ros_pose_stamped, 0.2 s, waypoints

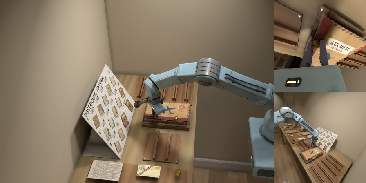R 659 -70 67, 1 1 -100, 61 -79 0, 19. Base. Camera 455 1250 1240, 17 -78 -61, -98 -17 -5
pose: {position: {x: 0.6586, y: -0.0704, z: 0.0668}, orientation: {x: -0.946, y: -0.323, z: -0.004, w: 0.002}}
gripper: {position: 0.0188}
base: {forward: 0.0000, left: 0.0000, turn_left: 0.000}

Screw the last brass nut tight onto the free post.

pose: {position: {x: 0.6541, y: -0.0715, z: 0.0658}, orientation: {x: -0.997, y: -0.074, z: -0.002, w: 0.005}}
gripper: {position: 0.0000}
base: {forward: 0.0000, left: 0.0001, turn_left: 0.000}
